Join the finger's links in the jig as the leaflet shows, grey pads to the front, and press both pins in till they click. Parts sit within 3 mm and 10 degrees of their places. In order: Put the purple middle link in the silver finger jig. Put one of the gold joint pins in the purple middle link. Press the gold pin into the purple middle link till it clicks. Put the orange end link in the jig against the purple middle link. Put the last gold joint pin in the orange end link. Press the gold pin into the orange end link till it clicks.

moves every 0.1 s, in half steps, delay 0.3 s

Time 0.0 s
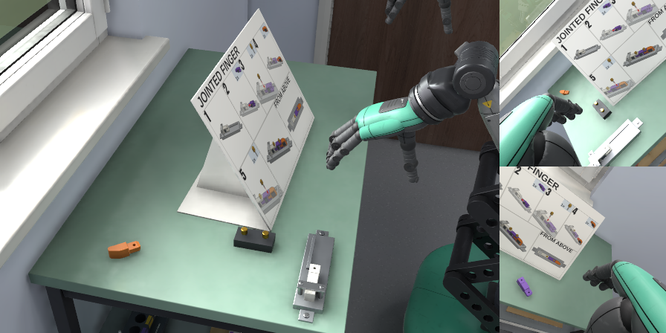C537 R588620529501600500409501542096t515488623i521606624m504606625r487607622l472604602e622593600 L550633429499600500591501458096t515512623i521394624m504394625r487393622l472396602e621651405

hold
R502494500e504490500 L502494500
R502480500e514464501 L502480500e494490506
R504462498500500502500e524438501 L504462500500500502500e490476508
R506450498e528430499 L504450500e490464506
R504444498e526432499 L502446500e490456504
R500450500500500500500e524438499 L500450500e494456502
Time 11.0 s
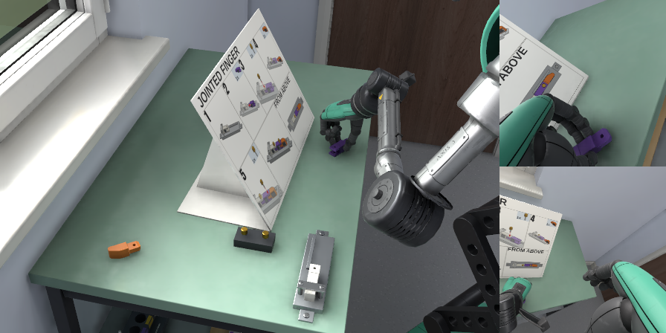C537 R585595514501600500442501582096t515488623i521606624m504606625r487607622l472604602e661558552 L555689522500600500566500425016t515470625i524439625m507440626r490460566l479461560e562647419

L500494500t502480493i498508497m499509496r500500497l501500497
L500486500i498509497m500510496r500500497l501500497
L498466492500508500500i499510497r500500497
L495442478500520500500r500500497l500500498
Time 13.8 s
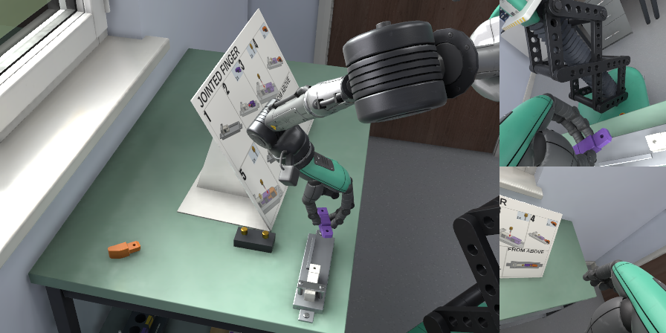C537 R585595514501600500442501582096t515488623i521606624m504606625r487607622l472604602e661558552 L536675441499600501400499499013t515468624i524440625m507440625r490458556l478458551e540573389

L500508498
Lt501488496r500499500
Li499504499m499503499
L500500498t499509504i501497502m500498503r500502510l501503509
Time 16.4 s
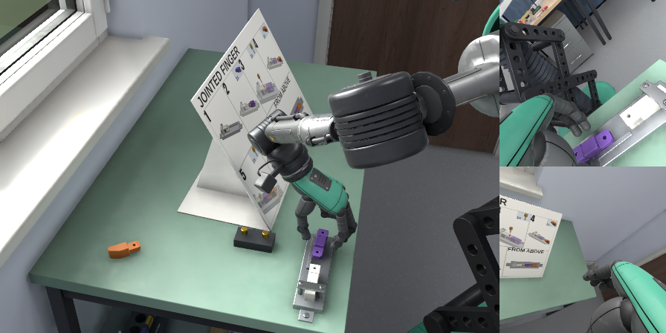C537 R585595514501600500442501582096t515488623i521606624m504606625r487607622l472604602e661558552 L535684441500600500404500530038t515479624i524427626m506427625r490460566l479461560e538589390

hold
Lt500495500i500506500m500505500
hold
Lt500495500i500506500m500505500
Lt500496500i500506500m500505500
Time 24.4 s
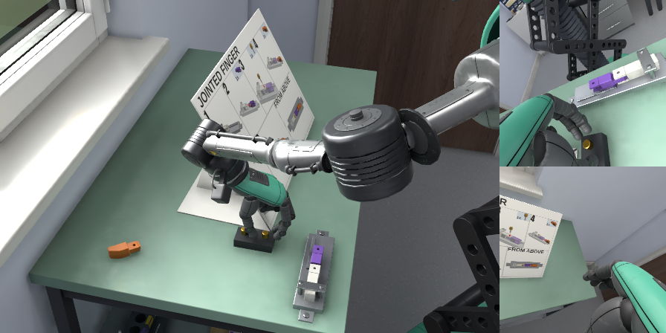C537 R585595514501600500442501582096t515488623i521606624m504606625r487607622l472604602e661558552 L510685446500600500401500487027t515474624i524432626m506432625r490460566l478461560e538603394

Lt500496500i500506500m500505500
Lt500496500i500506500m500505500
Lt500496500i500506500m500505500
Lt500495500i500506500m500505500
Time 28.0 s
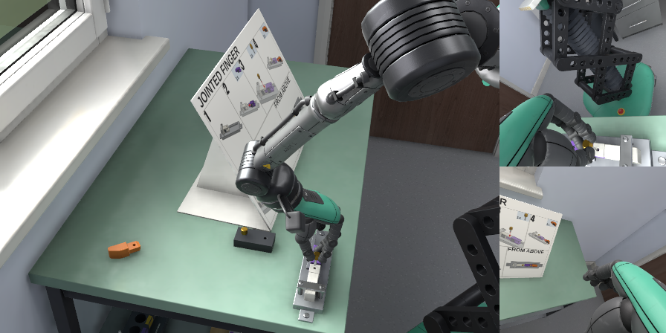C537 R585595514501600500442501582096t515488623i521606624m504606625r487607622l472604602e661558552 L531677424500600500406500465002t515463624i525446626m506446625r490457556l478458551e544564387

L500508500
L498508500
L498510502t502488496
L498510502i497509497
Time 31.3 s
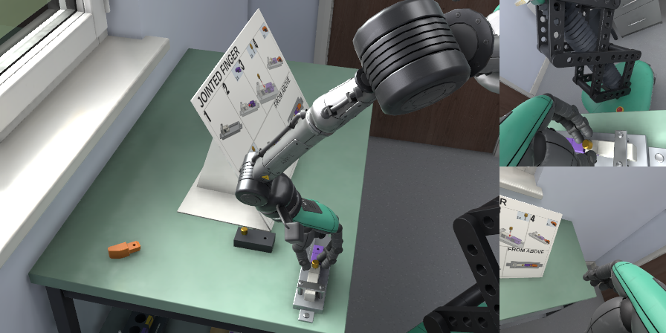C537 R585595514501600500442501582096t515488623i521606624m504606625r487607622l472604602e661558552 L531681424500600500406500465016t515468625i523437625m506438625r490460563l479461556e543567387

L518494505l500499501
L518504505
L512512503
L504516502l500500501
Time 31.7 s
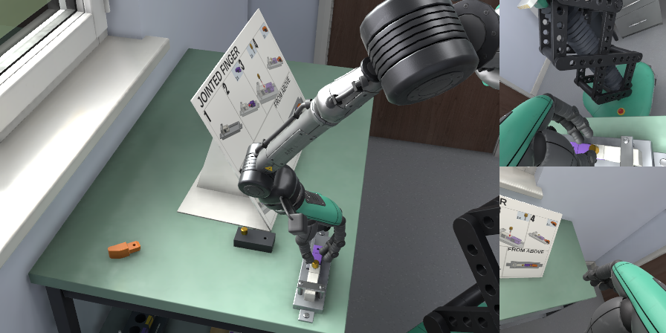C537 R585595514501600500442501582096t515488623i521606624m504606625r487607622l472604602e661558552 L532677425500600500406500465015t515468625i524439625m506438625r490460566l479462558e544564387

L502520500
L502522500
L504520500t499499500
L504518500502500498500
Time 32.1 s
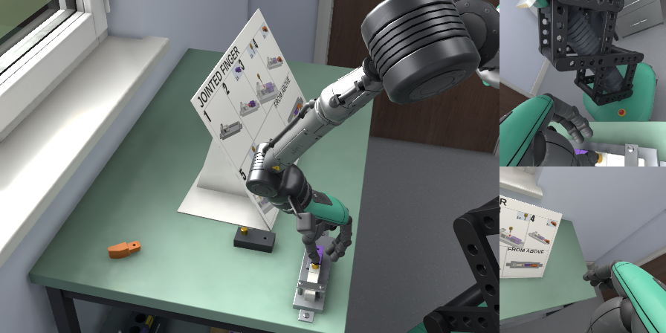C537 R585595514501600500442501582096t515488623i521606624m504606625r487607622l472604602e661558552 L534679426500600499406500465016t516469625i524439625m506438625r490460566l479461559e544564386

L502504500t498499500
L502492500
L502490500
L502492500
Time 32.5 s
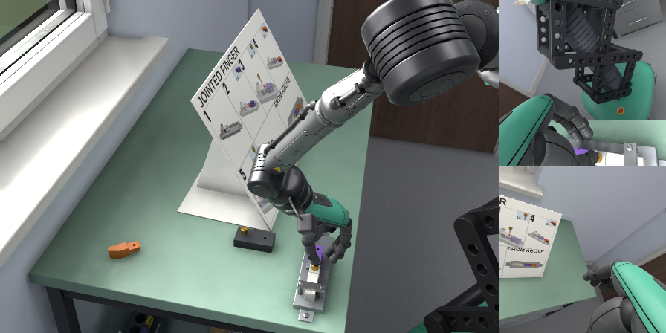C537 R585595514501600500442501582096t515488623i521606624m504606625r487607622l472604602e661558552 L534680426499600499406498465016t516469624i524439625m506438625r490460566l479461560e544565387

Lt501500500
hold
L498498500t501503500i500497500m500497500
L498490500t500508500i500492500m500492500
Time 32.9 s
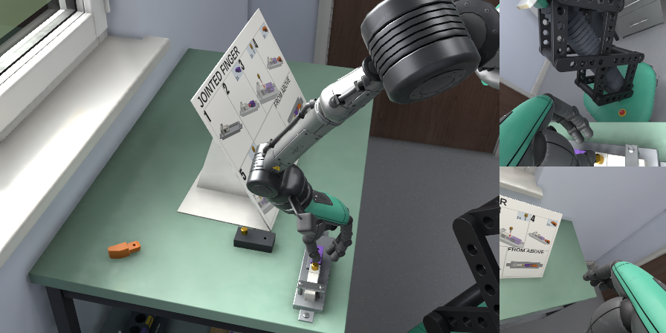C537 R585595514501600500442501582096t515488623i521606624m504606625r487607622l472604602e661558552 L535678426500600500406500465015t514468624i524439625m506438625r490460566l479461560e544564386

L496482500t500511500i500489500m500489500
L484476503500498500500
L466476506500492500500
L436486509502476502500
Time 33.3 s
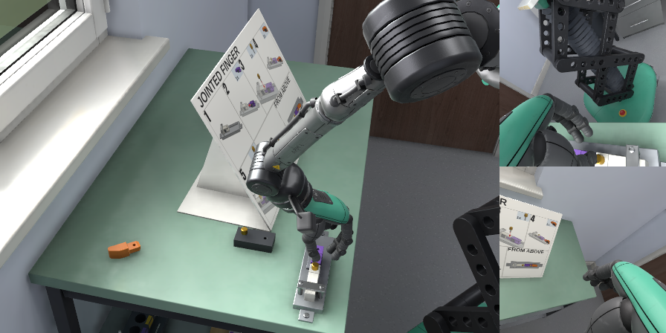C537 R585595514501600500442501582096t515488623i521606624m504606625r487607622l472604602e661558552 L535677426500600500406500465020t515471625i524436625m506435625r490460566l479461560e545563386

L410496512506460504500
L399500515508450506500e497540484
L399502515506446506500e497546484
L401502515506444506500e496542490
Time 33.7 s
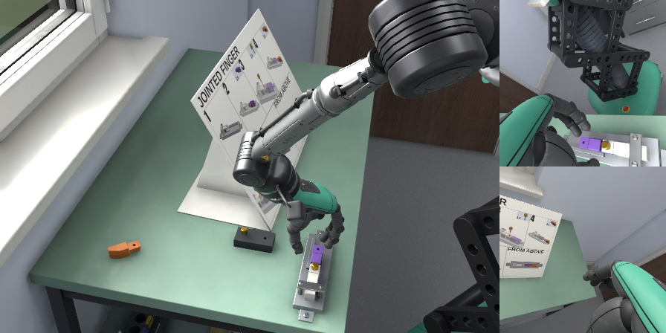C537 R585595514501600500442501582096t515488623i521606624m504606625r487607622l472604602e661558552 L527673427499600500410500457037t515479624i524427625m506427625r490460566l479461560e545563386

L401502517504444508500e494538496
L399500517504442510500
L399502517504442510500
L399500517503442512500
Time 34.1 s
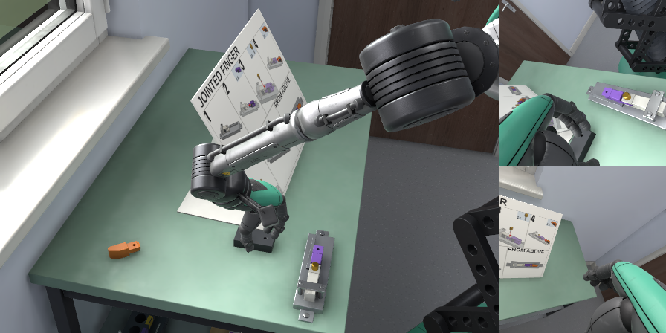C537 R585595514501600500442501582096t515488623i521606624m504606625r487607622l472604602e661558552 L505673430495600505433501426037t515479624i524427625m506427625r490460566l479461560e544572383

L399500519503442512500
L399500517500444510500
L399500517500444510500
L399502519499442512500
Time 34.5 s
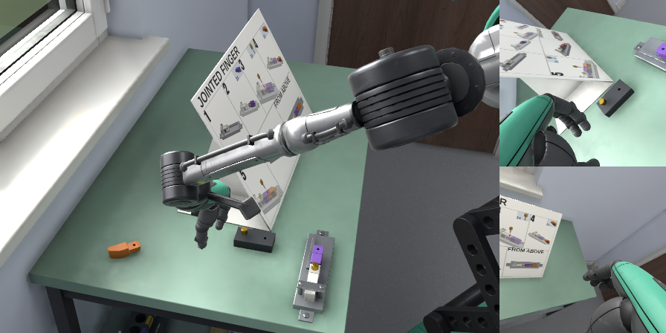C537 R585595514501600500442501582096t515488623i521606624m504606625r487607622l472604602e661558552 L482673433487599504470500405037t515479624i524427625m506427625r490460566l479461560e542579385

L403504518499444512500
L417510518498450510500
L433518515496460510500
L458522510496472508500
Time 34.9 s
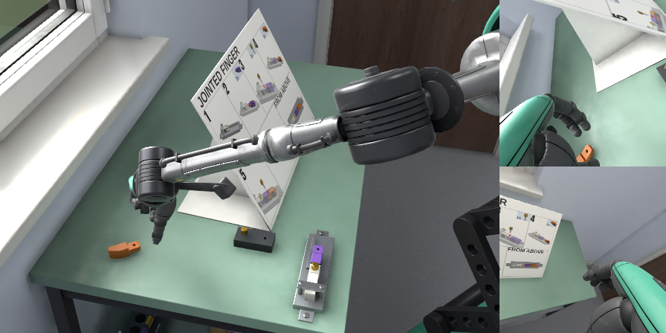C537 R585595514501600500442501582096t515488623i521606624m504606625r487607622l472604602e661558552 L458673436480598496517500401037t515479624i524427625m506427625r490460566l479461560e538590390

L482520505498482506500
hold
L502504502
hold
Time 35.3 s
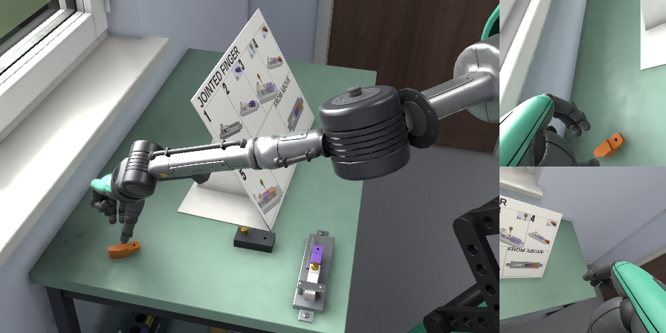C537 R585595514501600500442501582096t515488623i521606624m504606625r487607622l472604602e661558552 L446677438478597490541500409037t515479624i524427625m506427625r490460566l479461560e536596395

L500500500
L500502500
L500512498
L500524498
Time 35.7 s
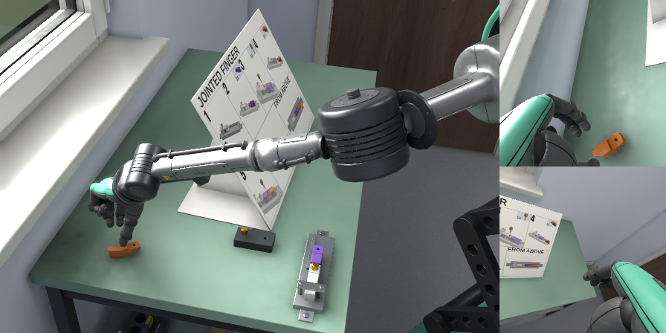C537 R585595514501600500442501582096t515488623i521606624m504606625r487607622l472604602e661558552 L445678438477597489544500410037t515479624i524427625m506427625r490460566l479461560e536597395

L500534498
L500538498
L500530498
L500518500500502500500
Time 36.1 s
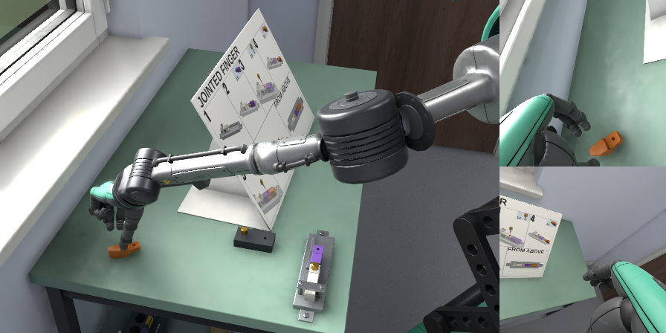C537 R585595514501600500442501582096t515488623i521606624m504606625r487607622l472604602e661558552 L445681438477597489544500410037t515479624i524427625m506427625r490460566l479461560e536599396

L500508500
hold
hold
hold
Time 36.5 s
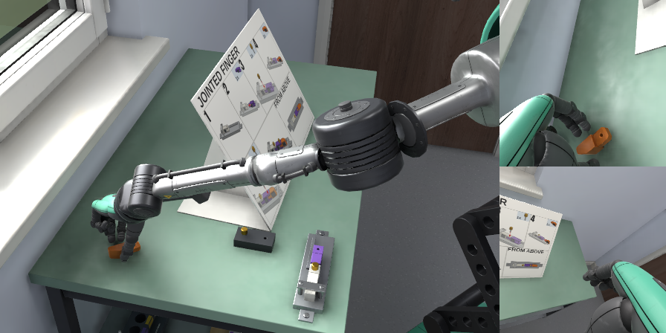C537 R585595514501600500442501582096t515488623i521606624m504606625r487607622l472604602e661558552 L445687438477597489543500410037t515479624i524427625m506427625r490460566l479461560e536604399

hold
Lt500493500i500505500m500505500
hold
Li500505500m500505500
Lt500495500i500505500m500505500
Lt500496500i500505500m500505500
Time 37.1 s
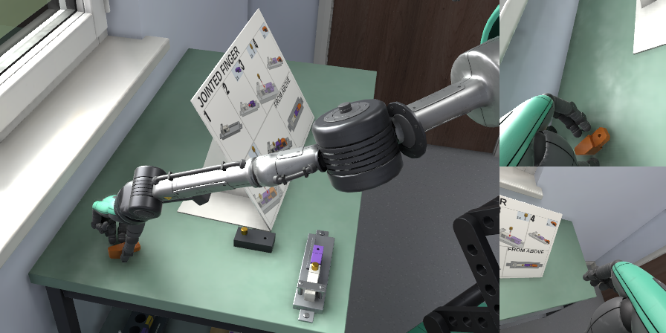C537 R585595514501600500442501582096t515488623i521606624m504606625r487607622l472604602e661558552 L445688438477597489543500410032t515476625i524429625m506429625r490460566l479461560e536604399

Lt500496500i500505500m500505500
Lt500496500i500505500m500505500
Lt500495500i500505500m500505500
Lt500499500i500502500m500501500
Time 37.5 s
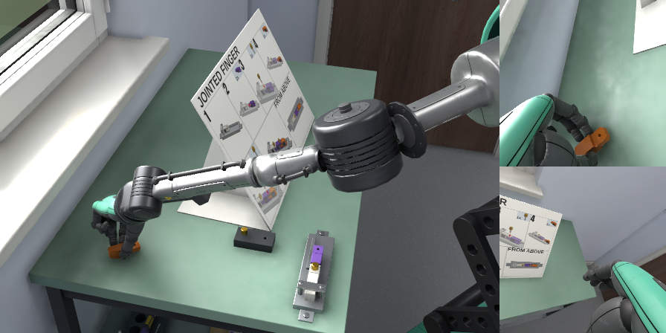C537 R585595514501600500442501582096t515488623i521606624m504606625r487607622l472604602e661558552 L445688438477597489543500410019t515470625i524436626m506436625r490460566l479461560e536604399

Lt501492497i499504498m500503498r500500499l500500499
Lt501484494i499507497m500506496r500500497l501500497
Lt502479492i498509496m500509495
L500494500m500509496r500500497
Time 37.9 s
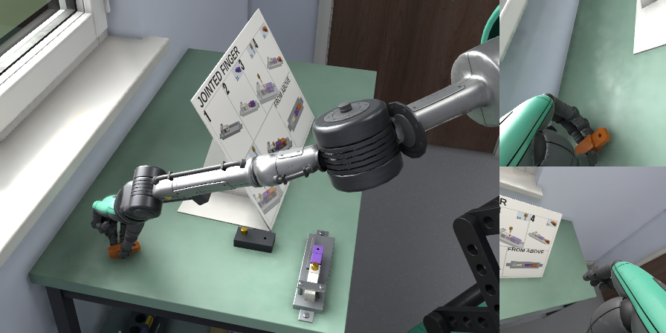C537 R585595514501600500442501582096t515488623i521606624m504606625r487607622l472604602e661558552 L445687438477597489543500410016t515469625i524439626m506438626r490460566l479461560e536604399

L500484500r500500497l501500497
L508466498500504500500t502482494i499510497
L522442495500514500500r500500497
L544434490500530500500r500500497l500500498
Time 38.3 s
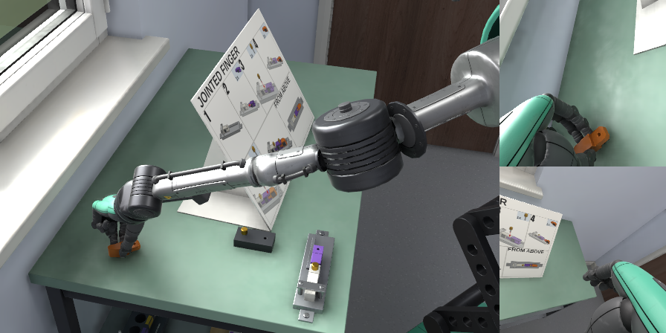C537 R585595514501600500442501582096t515488623i521606624m504606625r487607622l472604602e661558552 L445687438477597489543500410013t515466624i523439625m507439625r490460563l479461557e536603399

L569444487500550498500
L589464484502562498500
L597482482502566498500r500499498l500499498
L599494485502566498500
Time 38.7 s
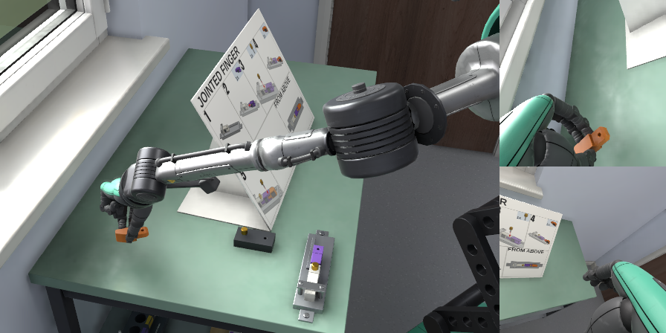C537 R585595514501600500442501582096t515488623i521606624m504606625r487607622l472604602e661558552 L452676437475596492528499404013t515467624i524439625m507439625r490460559l479461554e537593392

L600498489502566498500
L600498495502566498500r499499499l500499499e517488477
L600498501502566498500e519498475
L598498506500566498500
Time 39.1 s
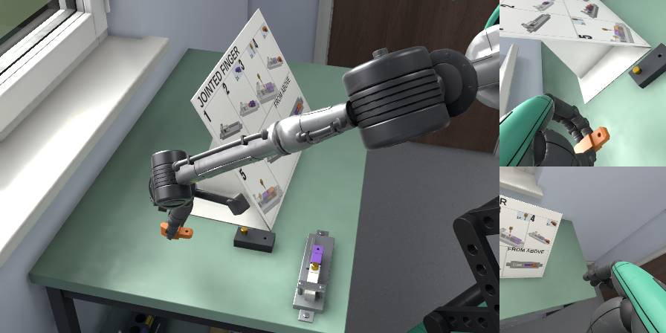C537 R585595514501600500442501582096t515488623i521606624m504606625r487607622l472604602e661558552 L472672434474596504480499402013t515467624i524439625m507439625r491459557l479460552e541580386

L599500512500566498500r500498499l500499500
L597500518500566498500
L597500522500568498500
L595498524500568498500
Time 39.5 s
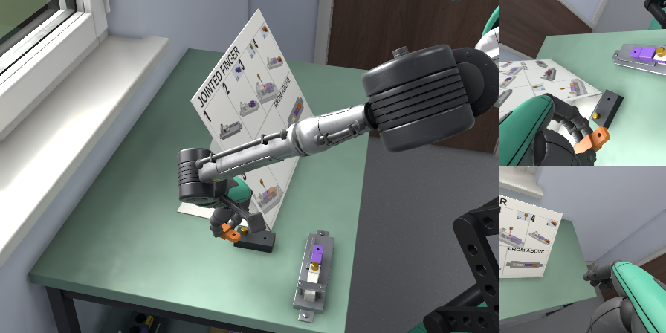C537 R585595514501600500442501582096t515488623i521606624m504606625r487607622l472604602e661558552 L494672435479596516437499422013t515467624i524439625m507439625r490459557l478459551e545577381

L593498528500566498500
L593502530500566498500
L591506528500566498500
L581514526500560498500
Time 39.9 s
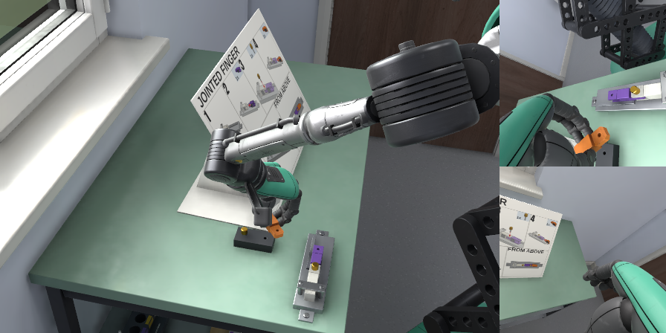C537 R585595514501600500442501582096t515488623i521606624m504606625r487607622l472604602e661558552 L515672440489597524408499462013t515467624i524439625m507439625r490457556l478458551e546575381

L563528521500550498500
L541532514500538498500
L520528507500526498500
L506518502500514500500
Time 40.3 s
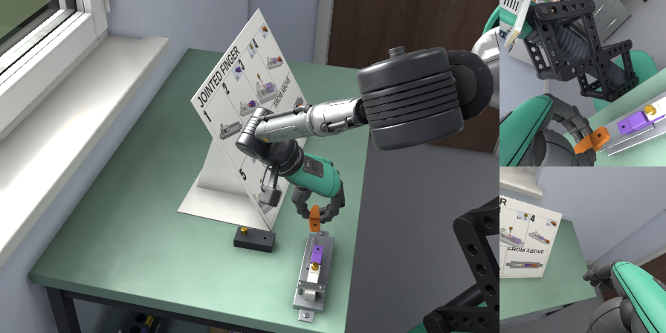C537 R585595514501600500442501582096t515488623i521606624m504606625r487607622l472604602e661558552 L534675447501597526400499507013t515467624i524439625m507439625r490457556l478458551e543578383

hold
L500500500
hold
hold
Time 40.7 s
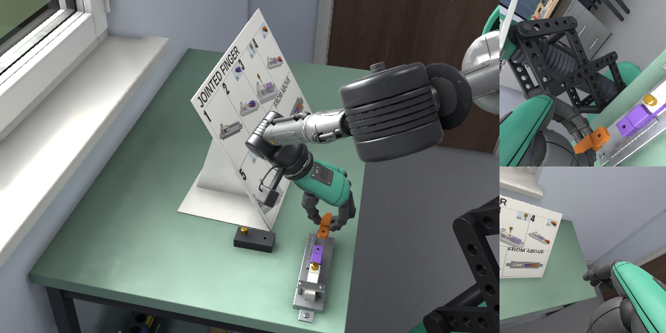C537 R585595514501600500442501582096t515488623i521606624m504606625r487607622l472604602e661558552 L538680448506597525403500524013t515467624i524439625m507439625r490457556l478458551e540584386

L498508498
L496516498498500502500
L496520496496500504500
L498520496496498504500
L498516496
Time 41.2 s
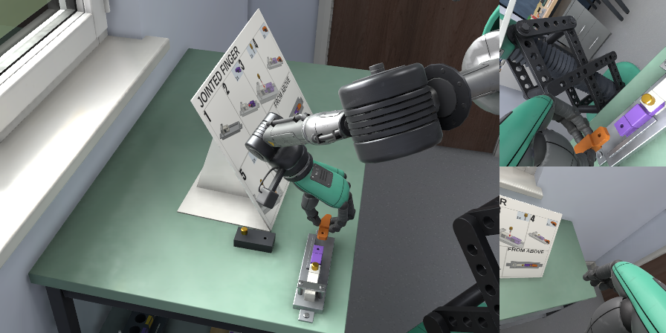C537 R585595514501600500442501582096t515488623i521606624m504606625r487607622l472604602e661558552 L537681448506597525403500523013t515467624i524439625m507439625r490457556l478458551e540584386

L498510498
hold
L500502500
hold
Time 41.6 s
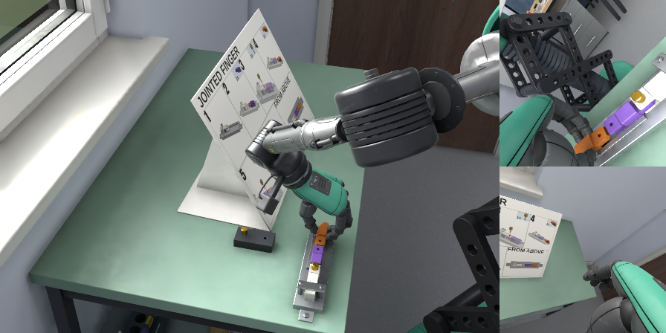C537 R585595514501600500442501582096t515488623i521606624m504606625r487607622l472604602e661558552 L536685447503597523403498523013t515467624i524439625m507439625r490457556l478458551e540586387

hold
hold
L500500496t503481493
L498500492
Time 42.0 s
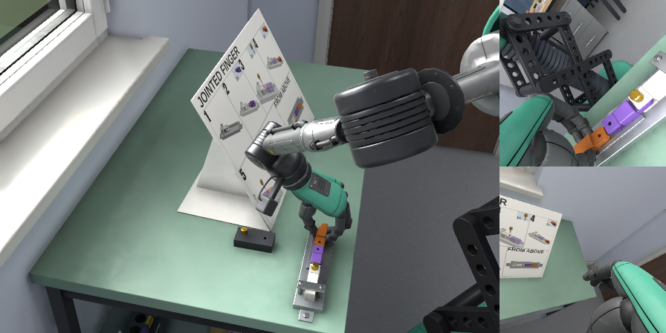C537 R585595514501600500442501582096t515488623i521606624m504606625r487607622l472604602e661558552 L536686447503597523403498523013t515467624i524439625m507439625r490457556l478458551e539587387

L498500490500498500500
L497500488
L497500488
L495500488
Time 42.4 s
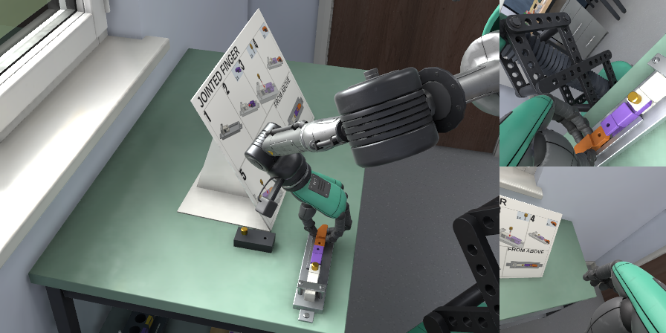C537 R585595514501600500442501582096t515488623i521606624m504606625r487607622l472604602e661558552 L536686446503597523403498522013t516467624i524439625m507439625r490457556l478458551e540586387

L495500488
L497500488
L497500488
L498500490
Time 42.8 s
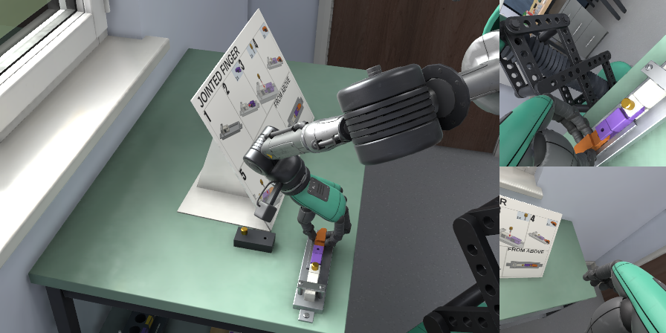C537 R585595514501600500442501582096t515488623i521606624m504606625r487607622l472604602e661558552 L535686443503597523402498522013t516467624i524439625m507439625r490457556l478458551e540585386

L498500494
hold
hold
Lt502482494i498509497m499508497
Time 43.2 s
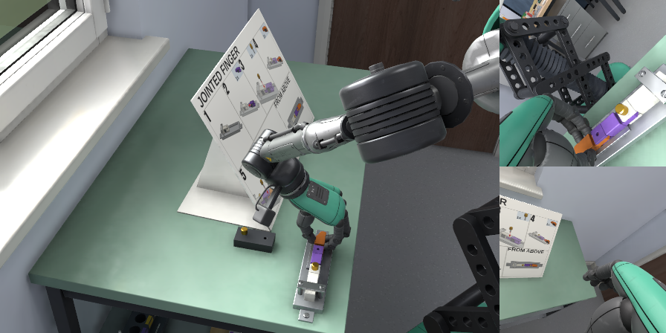C537 R585595514501600500442501582096t515488623i521606624m504606625r487607622l472604602e661558552 L535686441503597523402498522013t516467624i524439625m507439625r490457556l478458551e541584386

Lt501491498i499504499m499504499
Lt500501500i501500500m501500500
Li500499500m500499500
Lt500501500i500498500m500498500
Lt500502500i500498500m500498500
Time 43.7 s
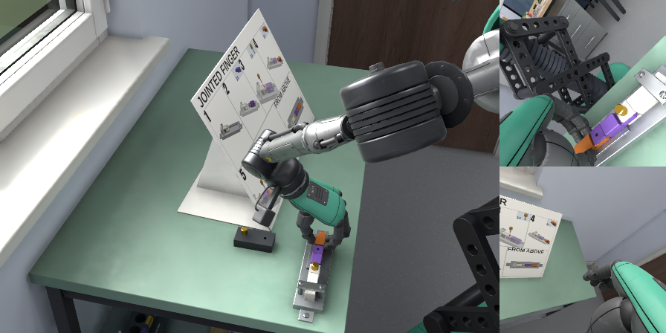C537 R585595514501600500442501582096t515488623i521606624m504606625r487607622l472604602e661558552 L535685441503597523402498522014t516467624i524438625m506438625r490457556l478458551e541584386

Lt500503500i500497500m500497500
Lt500505500i500496500m500496500r500501502l500501501
Lr500502506l501502505
Lr500501504l500501504
Lr500501503l500501503
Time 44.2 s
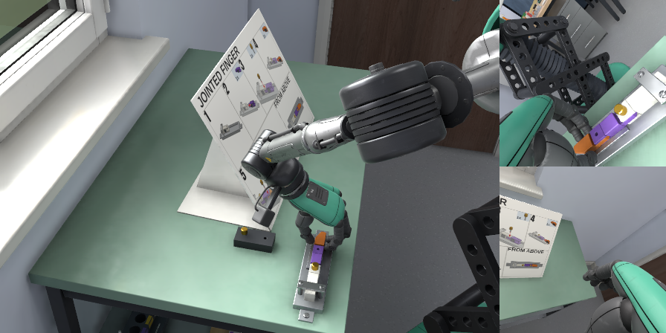C537 R585595514501600500442501582096t515488623i521606624m504606625r487607622l472604602e661558552 L535686441503597523402498522020t515470624i524436625m507436625r490457556l478458551e541584386

L500494500r500502504l501502503
L500486500
L500470500500496500500l501501503
L498456498498490500500r500500502
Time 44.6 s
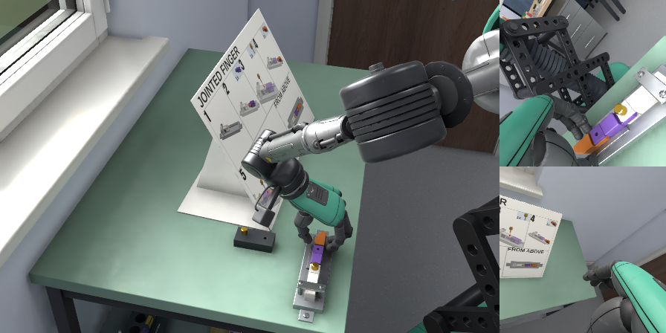C537 R585595514501600500442501582096t515488623i521606624m504606625r487607622l472604602e661558552 L535686441503597523402498522026t515474624i524432625m507432625r490459561l478460555e541584386

L492456496496474500500
L486468497492454500500r500499501l500499501
L482478497488442503500r500499501
L480486495484438503500
